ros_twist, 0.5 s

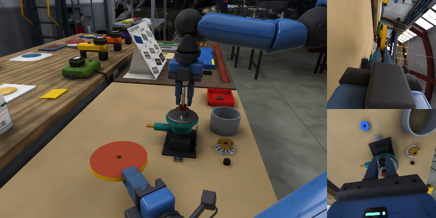R 521 -95 128, 0 0 -100, -99 -14 0, 24. L 523 230 95, 80 -59 0, 0 0 100, 10. Base. Camera 336 523 416, 34 -83 -44, -92 -39 1

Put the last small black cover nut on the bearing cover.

right_twist: {linear: {x: -0.123, y: -0.006, z: 0.039}, angular: {x: 0.00, y: 0.00, z: 0.02}}
right_gripper: {position: 0.024}
left_twist: {linear: {x: 0.000, y: 0.000, z: 0.000}, angular: {x: 0.00, y: 0.00, z: 0.00}}
left_gripper: {position: 0.000}
cmd_vel: {linear: {x: 0.000, y: 0.000}, angular: {z: 0.000}}
